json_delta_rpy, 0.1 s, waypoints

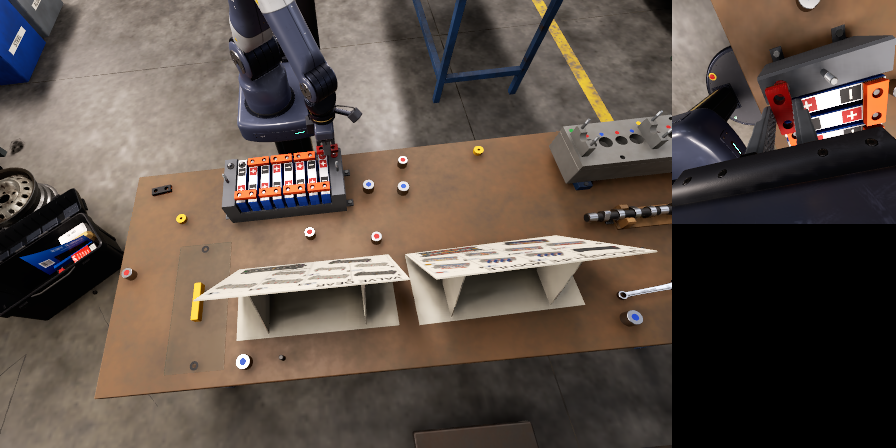R 298 171 988, 0 0 -100, 100 0 0, 23. Base. Camera 925 194 1756, -44 -2 -90, 8 99 -7

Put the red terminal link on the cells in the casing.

{"arm": {"position": {"x": 0.2, "y": 0.4, "z": 0.4}, "rotation": {"roll": 0.1, "pitch": 0.1, "yaw": -0.5}, "grip": 0.00}, "base": {"forward": 0.0, "left": 0.5, "turn_left": 0.0}}
